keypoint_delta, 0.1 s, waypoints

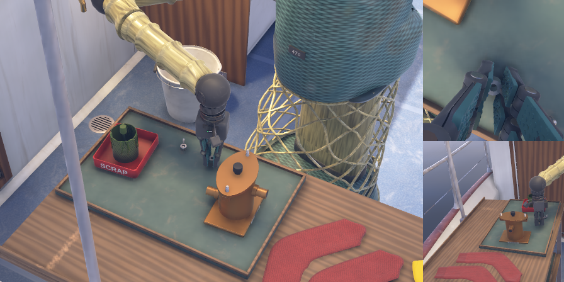R 18 1372 1303, 0 100 0, -98 0 19, 13. Camera 2259, 1 71 70, 100 -1 0

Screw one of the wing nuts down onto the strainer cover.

R507407492489500506513500494
